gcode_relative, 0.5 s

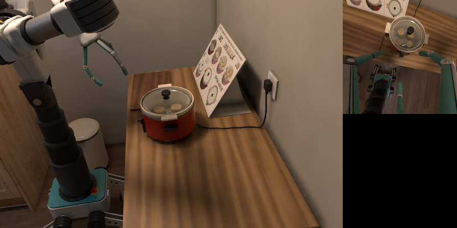R 332 -87 273, 40 -9 -91, -32 -95 -4, 126, tips 0 -69 200, 60 35 200, -60 35 200. Camera 456 -1147 807, 6 81 -58, 99 -13 -9

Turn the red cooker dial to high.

M2
